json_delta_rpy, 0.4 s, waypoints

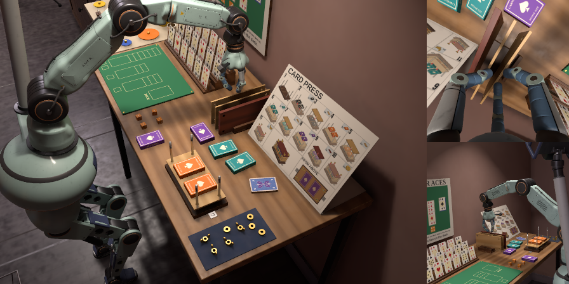R 587 -107 159, -1 -12 -99, 1 99 -12, 24, tips 0 -20 146, 17 10 146, -17 10 147. Base. Camera -28 -1146 1079, 32 63 -71, 89 -45 0

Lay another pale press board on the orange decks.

{"arm": {"position": {"x": 18.6, "y": 12.7, "z": -9.7}, "rotation": {"roll": 0.7, "pitch": 0.0, "yaw": 0.1}, "thumb": {"thumb_x": 0.0, "thumb_y": -0.2, "thumb_z": 0.1}, "index": {"index_x": 0.2, "index_y": 0.1, "index_z": 0.0}, "middle": {"middle_x": 0.4, "middle_y": -0.7, "middle_z": -0.7}}, "base": {"forward": -0.3, "left": 0.2, "turn_left": 0.0}}
